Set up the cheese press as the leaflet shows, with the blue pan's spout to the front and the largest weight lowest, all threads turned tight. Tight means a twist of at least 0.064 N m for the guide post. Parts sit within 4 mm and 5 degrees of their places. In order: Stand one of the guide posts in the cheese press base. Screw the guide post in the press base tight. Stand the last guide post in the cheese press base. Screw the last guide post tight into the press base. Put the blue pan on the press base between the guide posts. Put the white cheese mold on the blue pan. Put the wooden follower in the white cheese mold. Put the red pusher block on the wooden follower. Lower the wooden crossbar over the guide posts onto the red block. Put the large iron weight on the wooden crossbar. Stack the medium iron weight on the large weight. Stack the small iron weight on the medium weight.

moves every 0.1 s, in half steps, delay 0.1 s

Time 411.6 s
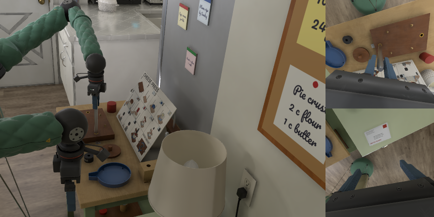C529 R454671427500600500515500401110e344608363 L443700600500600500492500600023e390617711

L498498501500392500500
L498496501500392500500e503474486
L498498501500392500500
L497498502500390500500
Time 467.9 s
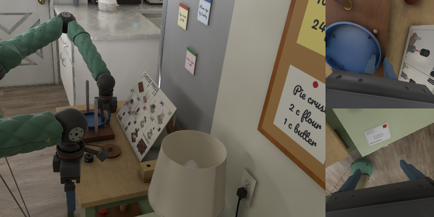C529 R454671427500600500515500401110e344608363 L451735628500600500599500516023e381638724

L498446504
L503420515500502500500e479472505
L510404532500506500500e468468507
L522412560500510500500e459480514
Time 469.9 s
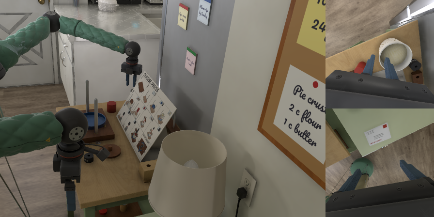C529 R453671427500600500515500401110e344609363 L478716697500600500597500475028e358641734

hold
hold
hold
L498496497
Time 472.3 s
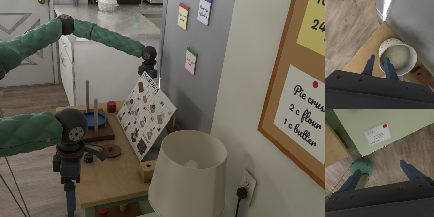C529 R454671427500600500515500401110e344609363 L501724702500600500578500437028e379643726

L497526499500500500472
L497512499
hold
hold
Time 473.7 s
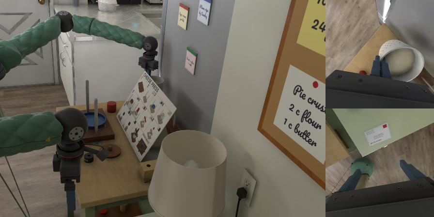C529 R453671427500600500515500401110e343609363 L501701702499600500578501437003e377633725

L499366498e507458485
L494362495e506456484
L485366489501498497500e500458486
L469378473501494497500e493462490
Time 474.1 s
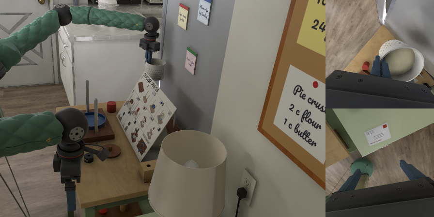C529 R454671427500600500515500401110e343609363 L500674701499600501578501437003e375624723

L452388455499492498500e482464495
L432416440499490498500e469476504
L416444427499488498500e460488513
L406478417497486499500e455500519
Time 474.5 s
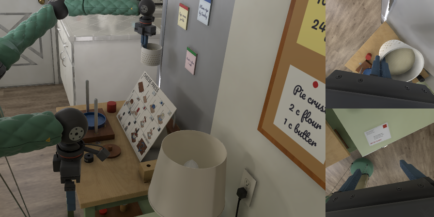C529 R453671427500600500515500401110e343609363 L489654691499600502582502442003e367618724

L405500415496486498500e456506521
L406518417497486499500e459510518
L405524415499486498500e465514517
L405528415499486498500e467514515
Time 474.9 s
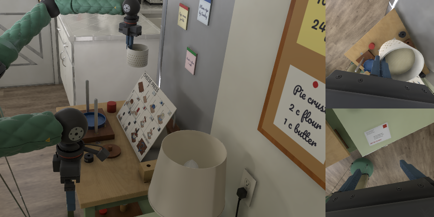C529 R453671427500600500515500401110e344609363 L470656673499600501587502450003e357620729

L404526413498486497500e469512514
L402528414496486498500e474510511
L406528417497486499500e480508509
L407536418497486499500e486510507
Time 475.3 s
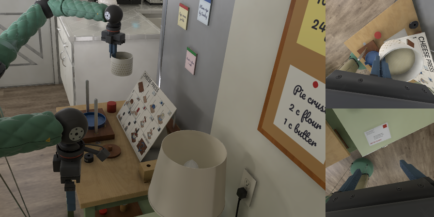C529 R453671427500600500515500401110e344609363 L450662656500600501591501459003e350622731

L410544419499486498500e492508506
L415556425499488498500e496510505
L420570429499488498500e502510503
L433586442497490499500e509516503
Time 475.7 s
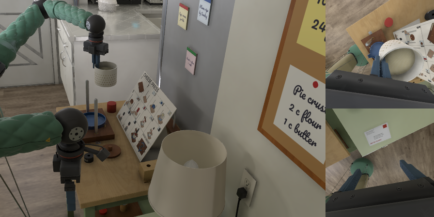C529 R453671427500600500515500401110e344609363 L432673639499600501595501468003e349624732

L442600450497492499500e517522503
L456608465497494499500e521528502
L469610476498494497500e524530500
L481600486e524530500
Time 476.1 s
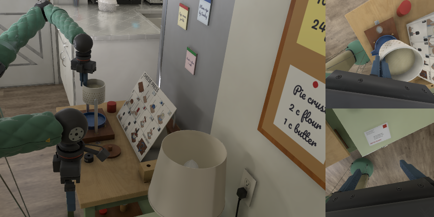C529 R454671427500600500515500401110e344609363 L422695629499600501596501473003e352629733

L488586494e525528497
L494562499e519526499
L498540501499500498500e514516500
L498518501
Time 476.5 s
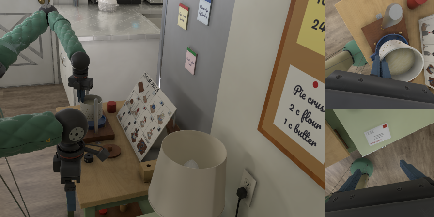C529 R454671427500600500515500401110e344608363 L420712628499600500597501474004e356633733

hold
hold
hold
hold
hold
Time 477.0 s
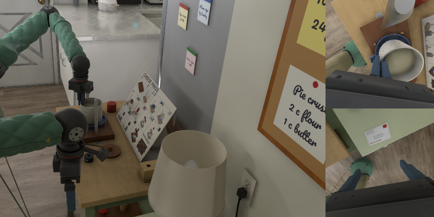C529 R453671427500600500515500401110e344608363 L420714628499600500597501474004e356634733

L499496503499500496500
hold
hold
hold
L498502501
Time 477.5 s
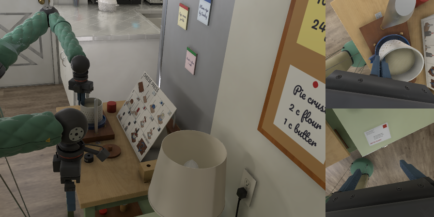C529 R453671427500600500515500401110e344608363 L420714628500600500597500474004e356634733

L498508501
L498514501
L498512501
L498512501
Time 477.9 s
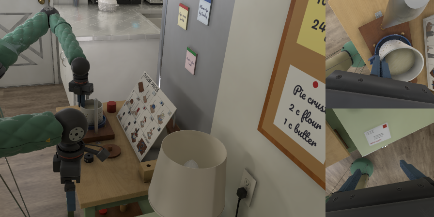C529 R454671427500600500515500401110e344608363 L420718628500600500597500474004e357635733

L498508501
L498504501
hold
hold
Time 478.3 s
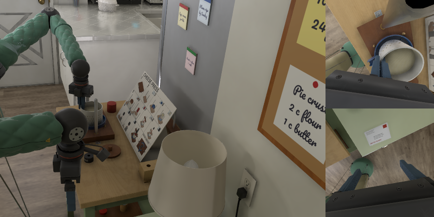C529 R453671427500600500515500401110e344608363 L420720628500600500597500474004e357636733

L498494501
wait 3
L498498501500500500520
hold
hold
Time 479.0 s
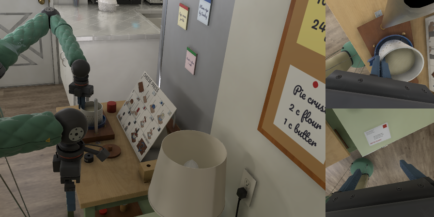C529 R453671427500600500515500401110e344608363 L421720628500600500597500474012e357636733

hold
hold
hold
L497488502
L497464502
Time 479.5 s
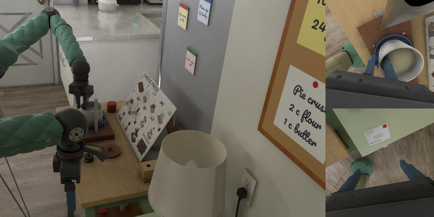C529 R454672427500600500515500401110e344608363 L421719628500600500597500474024e357636733

L498432501
L501400497500502500500e488464496
L508382487500506500500e501448487
L522384468500514500500e530436472
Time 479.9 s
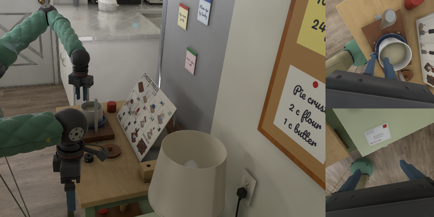C529 R453671427500600500515500401110e344608363 L421701627500600500596500472024e354629733

L540396446500524500520e563428457
L558424426500532500500e591428442
L570450411500540500500e611436428
L574472403500544500500e621450419
